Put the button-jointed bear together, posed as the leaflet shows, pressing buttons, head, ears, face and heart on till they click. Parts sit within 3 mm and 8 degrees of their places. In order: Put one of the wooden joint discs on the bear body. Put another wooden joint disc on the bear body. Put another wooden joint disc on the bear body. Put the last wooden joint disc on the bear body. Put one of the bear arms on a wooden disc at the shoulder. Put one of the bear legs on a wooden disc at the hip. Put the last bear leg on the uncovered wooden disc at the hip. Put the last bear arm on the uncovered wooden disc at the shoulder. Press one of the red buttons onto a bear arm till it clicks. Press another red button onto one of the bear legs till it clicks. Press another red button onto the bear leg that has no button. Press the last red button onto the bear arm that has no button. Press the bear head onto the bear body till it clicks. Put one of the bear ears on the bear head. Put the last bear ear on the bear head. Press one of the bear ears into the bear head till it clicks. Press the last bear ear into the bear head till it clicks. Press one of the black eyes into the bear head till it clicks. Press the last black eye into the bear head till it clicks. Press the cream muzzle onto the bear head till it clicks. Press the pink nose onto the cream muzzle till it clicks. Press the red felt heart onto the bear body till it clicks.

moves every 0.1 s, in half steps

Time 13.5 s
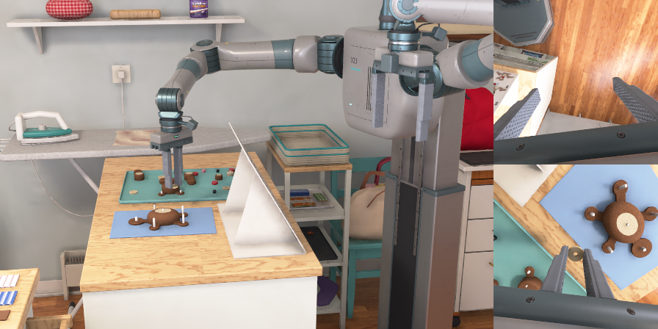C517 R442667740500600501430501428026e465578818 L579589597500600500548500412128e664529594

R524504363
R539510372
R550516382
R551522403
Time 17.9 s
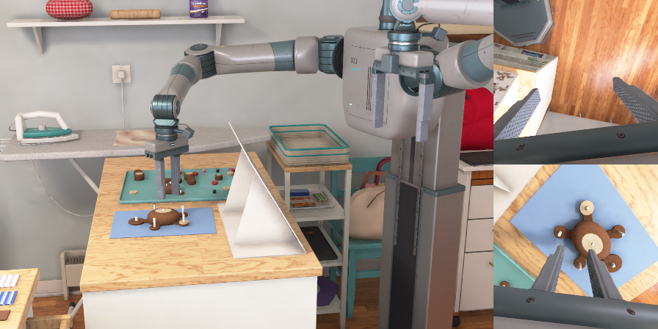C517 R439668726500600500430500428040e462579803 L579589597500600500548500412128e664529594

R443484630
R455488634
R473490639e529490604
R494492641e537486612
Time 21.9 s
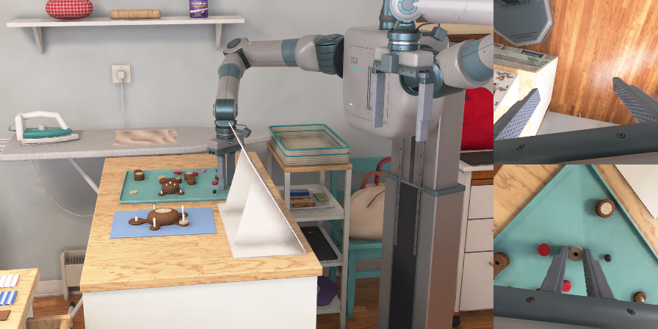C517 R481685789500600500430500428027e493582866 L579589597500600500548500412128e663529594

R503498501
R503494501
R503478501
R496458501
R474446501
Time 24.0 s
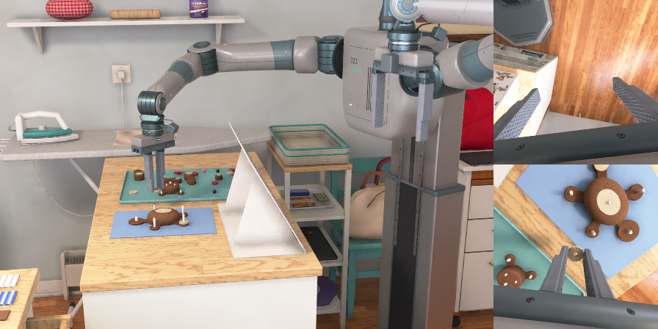C517 R428669738500600500429501430027e464579812 L579589597500600500548500412128e664529594

R504526435
R505518468
R504508488
hold
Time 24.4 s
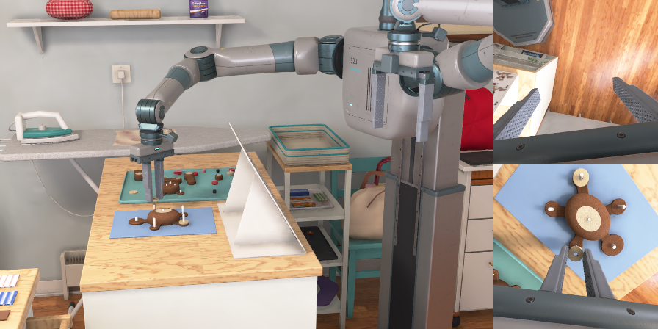C517 R429673729500600500428500430027e463581804 L579590597500600500548500412128e664529594

hold
hold
hold
R499508503
R499518503
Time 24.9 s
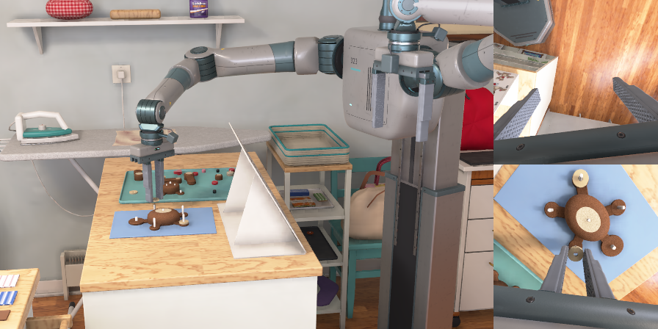C517 R429673729500600500428500430027e463582804 L579589597500600500548500412128e664529594

R501522504
R501522504
R499524503
R501528502
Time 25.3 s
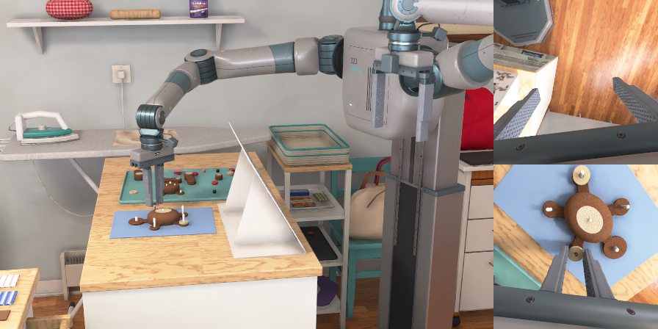C517 R429677729500600500428500430027e463584803 L579589597500600500548500412128e664529594

R501530502
R501530502
R501520502
hold
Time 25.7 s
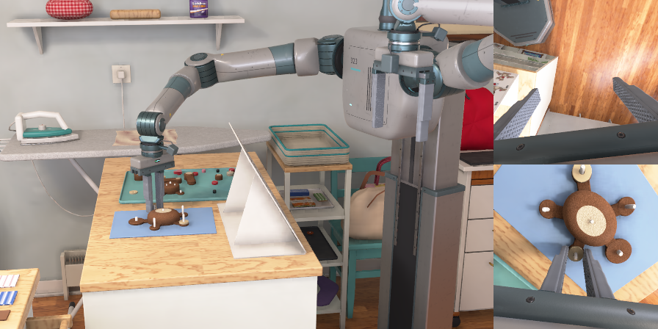C517 R429683729500600500429500430027e463587802 L579589597500600500548500412128e664529594

hold
hold
R501498502500500500513
hold
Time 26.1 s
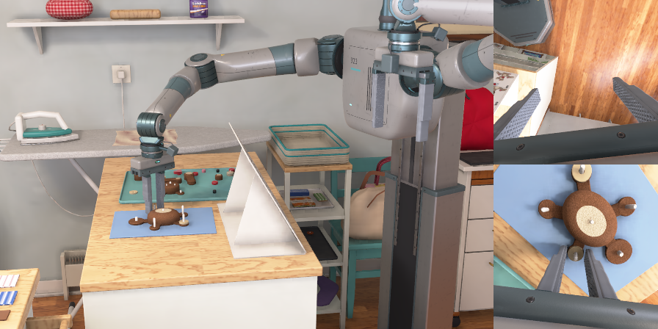C517 R429683729500600500428500430040e463587802 L579589597500600500548500412128e664529594

hold
hold
R502496503
R502486503
R501472502
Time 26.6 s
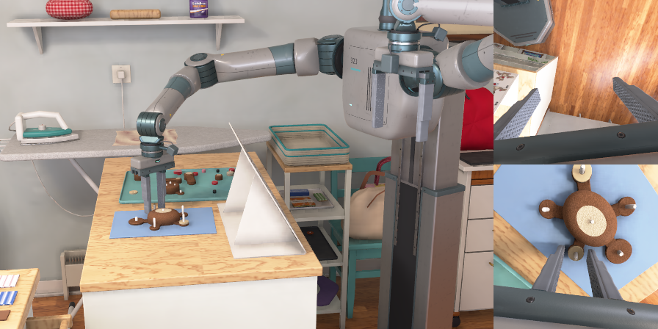C517 R429682729500600500428500430040e463587802 L579589597500600500548500412128e664529594

R501456502
R499444506
R490444528500506500500
R475448556500516500500
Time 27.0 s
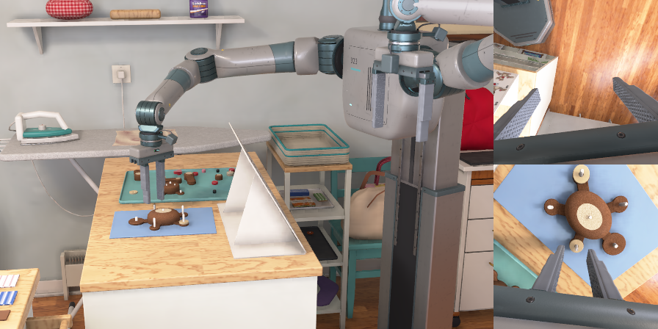C517 R428673731500600500427500431040e463583805 L579590597500600500548500412128e664529594

R461460589500528500500e509474559
R451472610500536500500
R443484623500542500500
R441492627500546500500
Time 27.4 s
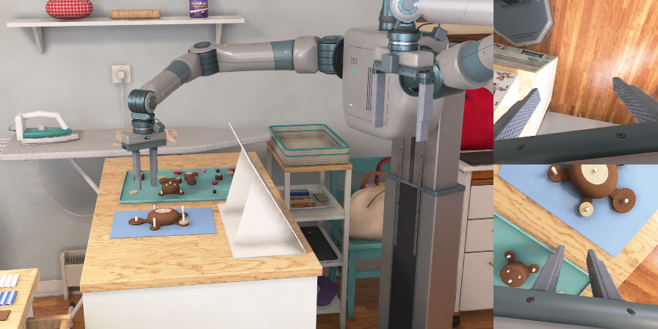C517 R419669749500600500415500448040e465579816 L579589597500600500548500412128e664529594

R440500630500546500500
R442506628500546500500
R443514623500546500500
R448520612500544500500
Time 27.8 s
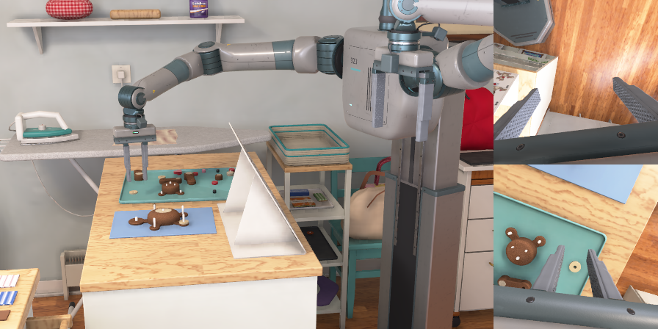C517 R409670770500600500404500473040e468580826 L579589597500600500548500412128e664529594

R460524587501536502500
R475526560501526502500
R487520531501516502500
hold
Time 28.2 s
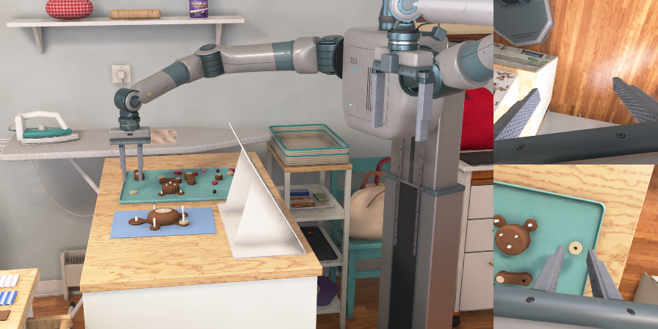C517 R404675780500600500401500488040e469582830 L578589597500600500548500412128e664529594

R501502504
hold
hold
hold
R507488510
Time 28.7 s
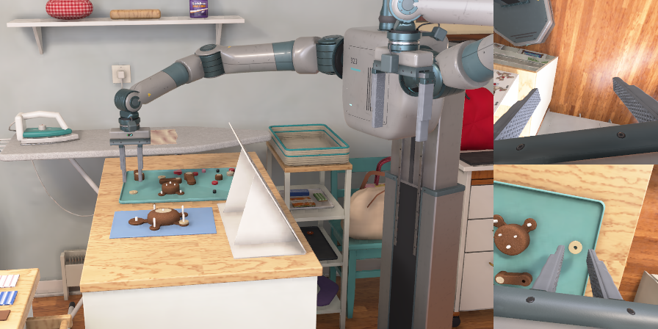C517 R404675780500600500401500488040e469583830 L579589597500600500548500412128e664529594

R511480524e504484517
R524474549
R535474573
R546480597
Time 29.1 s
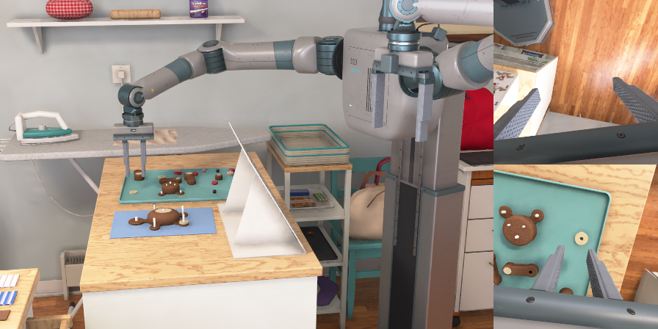C517 R407672786500600500401500488040e472579837 L578590597500600500548500412128e664530594

R550486611499498498500
R554496616
R554502616
R552510610
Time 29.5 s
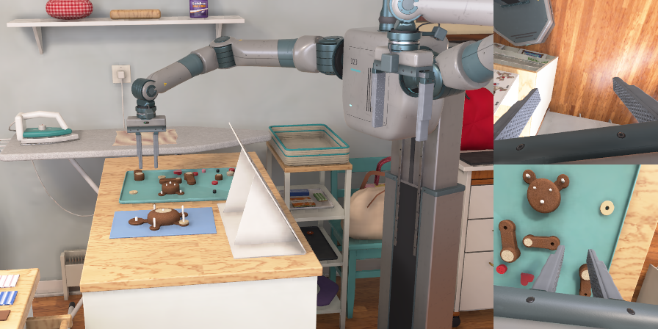C517 R416670805500600500401500488040e482578853 L579589597500600500548500412128e664530594

R548514600
R537520576
R525522551
R515516526
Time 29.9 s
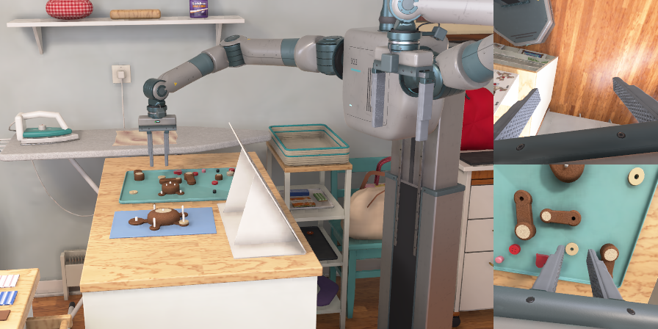C517 R422674819500600500401500488040e490579863 L579589597500600500548500412128e664529594

R507508510
hold
hold
hold
hold
